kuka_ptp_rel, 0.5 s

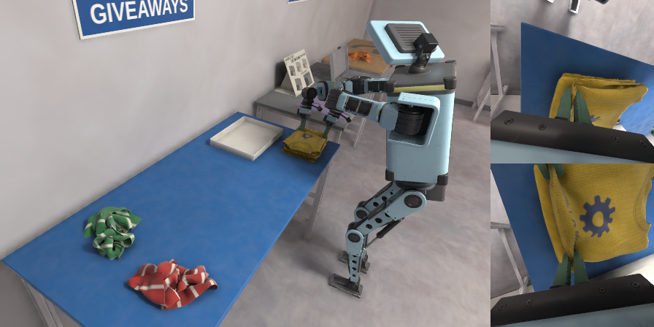R joints 87 24 -82 72 91 -73 -140, 542 -87 866, -10 34 -93, -5 94 35, 7. L joints 102 -18 -112 70 85 -90 92, 402 -90 864, 11 35 -93, -5 94 35, 7. Torso joints 471. Base. Camera 72 1541 1694, 37 -74 -56, -86 -50 8

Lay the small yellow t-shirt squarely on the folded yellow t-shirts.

R: PTP_REL {A1 0.08, A2 0.19, A3 -0.01, A4 0.19, A5 -0.03, A6 -0.30, A7 0.15}
R: GRIP(12.5)
L: PTP_REL {A1 -0.04, A2 0.03, A3 0.19, A4 -0.15, A5 0.01, A6 0.25, A7 -0.25}
L: GRIP(12.1)
